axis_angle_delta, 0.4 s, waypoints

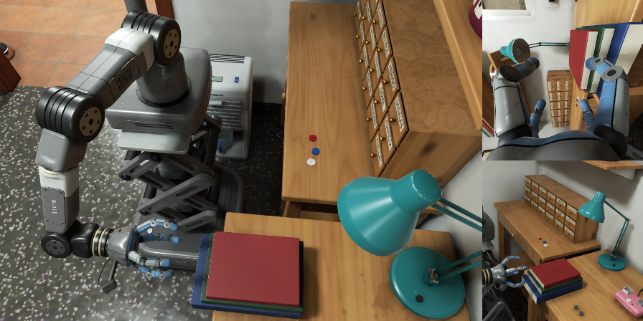R 117 -422 145, 100 0 -9, -6 71 -70, 90, tips 0 -52 123, 51 0 123, 0 52 123, -52 0 123. Camera 293 -665 883, -6 55 -83, 100 10 0

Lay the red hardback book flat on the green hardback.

done
